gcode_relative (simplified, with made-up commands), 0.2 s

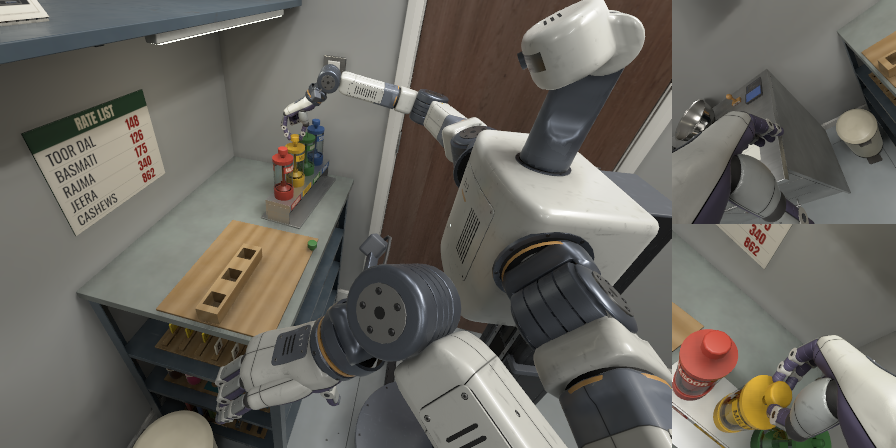R 550 -572 1127, 1 -1 -100, 100 -9 1, 22, tips 15 28 124, 24 64 125, 5 65 125, -10 43 56, -22 42 50. L 400 310 1185, 0 0 -100, -100 0 0, 96, tips 15 12 123, 21 -106 124, 4 -106 125, -13 -107 122, -28 -104 102. Base. Camera 350 499 1589, 2 -79 -61, -99 -9 7

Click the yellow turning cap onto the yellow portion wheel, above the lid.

T1 G91 G1 X-0.4 Y-0.6 Z-5.1 A0.0 B0.0 C0.0 S8.4
T1 M100 (thumb) -2.1 -22.4 7.8
T1 M100 (index) 1.7 10.9 3.5
T1 M100 (middle) 0.0 11.2 4.4
